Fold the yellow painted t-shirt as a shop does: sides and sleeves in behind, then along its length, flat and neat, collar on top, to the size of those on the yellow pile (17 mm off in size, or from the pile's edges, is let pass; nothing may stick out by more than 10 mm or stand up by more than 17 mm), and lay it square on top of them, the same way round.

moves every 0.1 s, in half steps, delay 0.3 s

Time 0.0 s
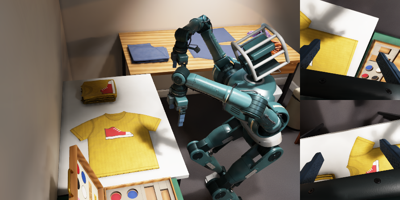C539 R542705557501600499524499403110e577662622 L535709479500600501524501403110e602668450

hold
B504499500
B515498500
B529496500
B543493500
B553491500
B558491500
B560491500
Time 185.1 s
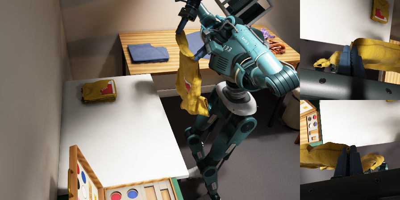C539 R538657577457582461472529592003e556630671 L553655513445581518487471595002e612631438

R504498500
hold
hold
hold
hold
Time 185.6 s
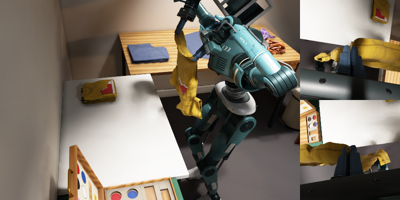C539 R537657577457582461472529592003e556630671 L552656513445582518487471595002e611631438

hold
hold
hold
hold
hold
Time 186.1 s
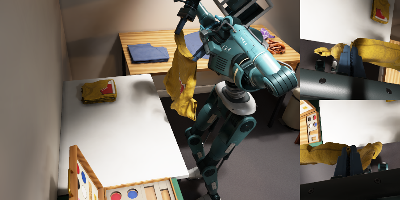C539 R537657577458582461472529592003e556630671 L552656513445582518487471595002e611631438

hold
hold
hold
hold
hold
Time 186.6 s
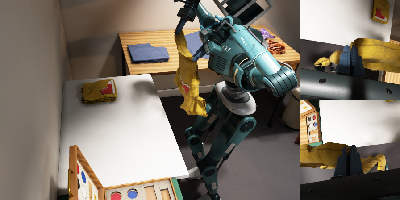C539 R537657577458582461472529592003e556630671 L552656513445582518487471595002e611631438

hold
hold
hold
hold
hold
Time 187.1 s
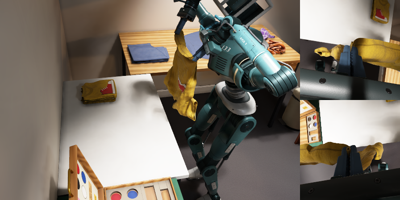C539 R537657577458582461472529592003e556630671 L552656513445582518487471595002e611631438

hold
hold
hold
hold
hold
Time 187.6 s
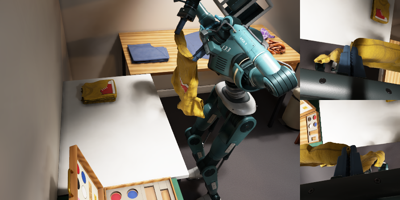C539 R537657577458582461472529592003e556630671 L552656513445582518487471595002e611631438

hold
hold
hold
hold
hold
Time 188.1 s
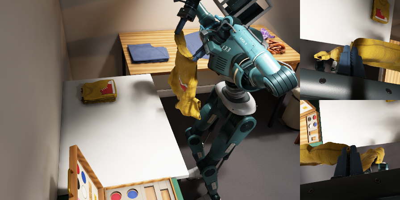C539 R537657577458582461472529592003e556630671 L552656513445582518487471595002e611631438

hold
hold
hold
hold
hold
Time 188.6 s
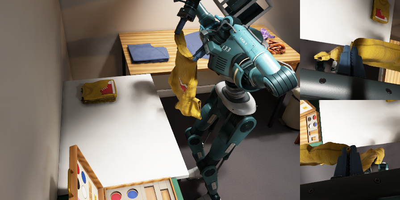C539 R537657577458582461472529592003e556630671 L552656513445582518487471595002e611631438

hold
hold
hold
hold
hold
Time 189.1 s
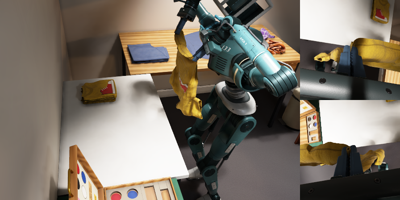C539 R537657577458582461472529592003e556630671 L552656513445582518487471595002e611631438

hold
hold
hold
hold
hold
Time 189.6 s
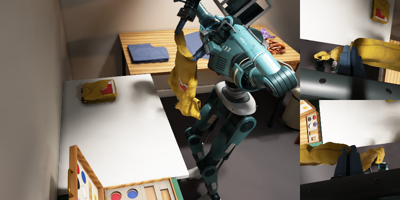C539 R537657577458582461472529592003e556630671 L552656513445582518487471595002e611631438

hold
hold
R500502500 L500502500
R500508500e500508500 L500508500e500508500
R500520500e500522500 L500520500e500520500
R500532500e500534500 L500532500e500534500
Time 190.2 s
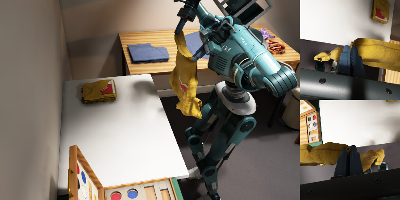C539 R537658577457582461472529592003e556630671 L552656513445582518487471595002e611631438

R500544500e500542500 L500544500e500542500
R500554500e500546502 L500554500e500548498
R500552500e498548502 L500552500e500548498
R500544500e500544500 L500544500e500544500
R500540500e500542500 L500540500e500542500
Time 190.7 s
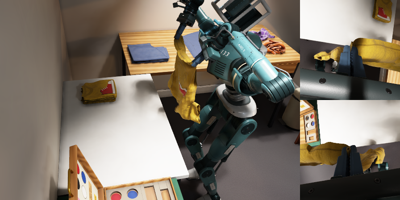C539 R537668577457582462472529592003e556639671 L552666513445582518487471595002e611640437

R500540500e500542500 L500540500e500542500
R500542500e500542500 L500542500e500542500
R500542500e500542500 L500542500e500542500
R500540500e500542500 L500540500e500542500
R500542500e500544500 L500542500e500542500
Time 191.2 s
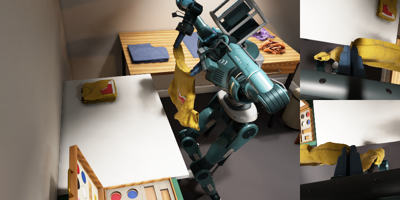C539 R537679577458582461472529592003e556651671 L552677513445582518487471595002e611652437

R500540500e500542500 L500540500e500542500
R500542500e500542500 L500540500e500542500
R500542500e500542500 L500542500e500542500
R500540502e500542500 L500540500e500542500
R500530502e502538500 L500532500e502538502
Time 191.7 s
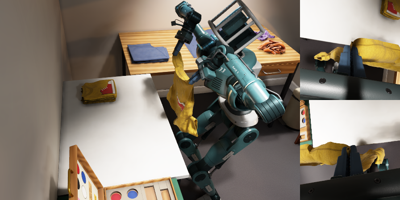C539 R537690577457582461472529592003e556662671 L552689513445582518487471595002e611663437

R500518500e502528498 L500518500e502528502
hold
hold
L502502500
hold
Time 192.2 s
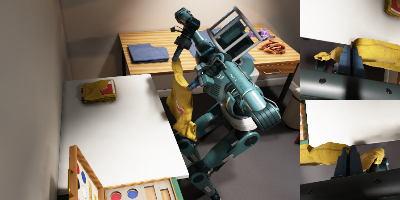C539 R537697577458582461472529592003e556670671 L551695513445582518487471595002e611671438

hold
R500502500
hold
B505500500
B517500500
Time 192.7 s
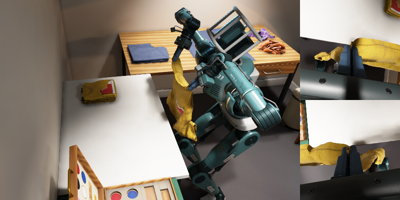C539 R537697577458582461472529592003e556670671 L552696513445582518487471595002e611671438

B533500500
B547500500
B555500500
B555500501
B550500501
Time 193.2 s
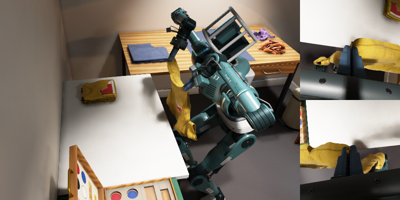C539 R525697574457582461472529592003e544670668 L540695510445582518487471595002e599671435

B539500500
B523500500
hold
hold
hold
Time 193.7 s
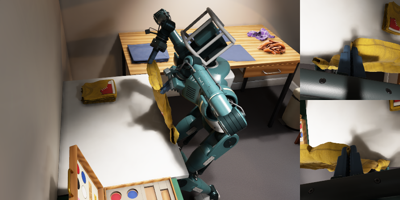C539 R501698569458582461472529592003e521670663 L516696505446582518487471595002e576671430

hold
hold
hold
hold
hold
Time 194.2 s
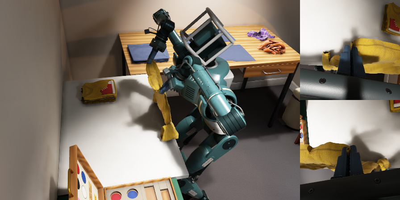C539 R502697569458582461472529592003e521670663 L517696505445582518487471595002e577671430

hold
hold
hold
hold
hold
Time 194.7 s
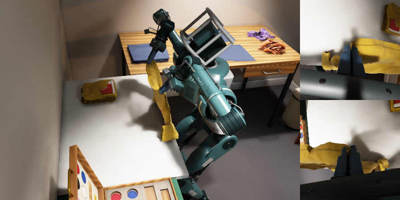C539 R502697569458582461472529592003e521670663 L517696505445582518487471595002e576671430

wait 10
R492502497 L492502497
R484504497 L484504497498502500500
R478508496 L478506496
R474508494 L474508494
R470508492 L470510494
R467512492498502500500 L467512492
R462516493 L463516491502500500500
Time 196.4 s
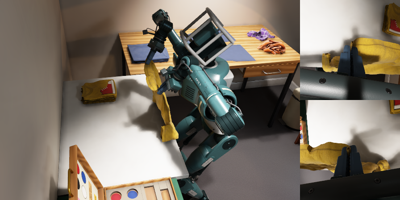C539 R498699568458582461472529592003e519671662 L513697504446582517488472595002e574672430

R461516491 L459516491
R459518489e488506493 L457518491e486504501
R455520491498498500500e488508493 L455522489e486504501
R453522491 L455524489502502500500e482508501
R451526491498500498500 L453526491
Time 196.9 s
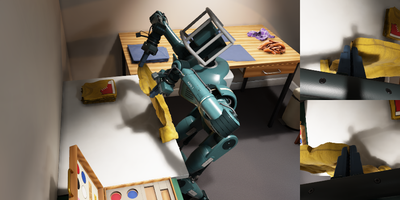C539 R489702566458582461473529592003e515673661 L504700502446582518488471595002e570673430

R451530489 L453530491
R451532491498500498500 L451532489502500500500
R451534491 L451536489502500498500
R451538491498498498500 L451540489502500498500
R451542489498498496500 L451544489502502498500
